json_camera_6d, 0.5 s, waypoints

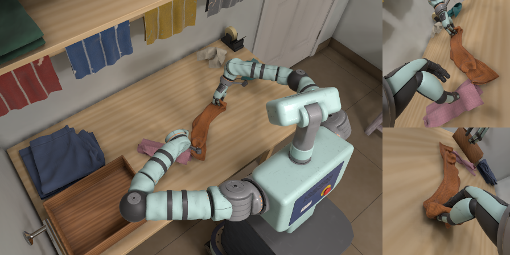R 135 -117 1570, 1 54 84, -73 58 -36, 2, tips 13 28 105, 18 42 105, 5 43 105. L -29 71 1335, -2 56 83, -9 82 -56, 37, tips 13 -14 104, 18 -64 105, 3 -64 105. Base. Camera 2052, 2 -56 -83
{"right": {"position": [0.135, -0.117, 1.570], "rotation": [0.679, 0.615, -0.401, -0.734, 0.578, -0.357], "gripper": 0.002, "thumb": [0.013, 0.028, 0.105], "index": [0.018, 0.042, 0.105], "middle": [0.005, 0.043, 0.105]}, "left": {"position": [-0.029, 0.071, 1.335], "rotation": [0.996, 0.081, -0.037, -0.088, 0.824, -0.560], "gripper": 0.037, "thumb": [0.013, -0.014, 0.104], "index": [0.018, -0.064, 0.105], "middle": [0.003, -0.064, 0.105]}, "base": [0.000, 0.000, 0.000]}

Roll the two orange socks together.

{"right": {"position": [0.129, -0.122, 1.550], "rotation": [0.676, 0.616, -0.406, -0.696, 0.714, -0.075], "gripper": 0.000, "thumb": [0.018, 0.065, 0.085], "index": [0.014, 0.018, 0.091], "middle": [0.005, 0.030, 0.098]}, "left": {"position": [-0.029, 0.071, 1.335], "rotation": [0.996, 0.082, -0.036, -0.088, 0.824, -0.560], "gripper": 0.037, "thumb": [0.013, -0.014, 0.104], "index": [0.017, -0.064, 0.105], "middle": [0.003, -0.064, 0.105]}, "base": [0.000, 0.000, 0.000]}
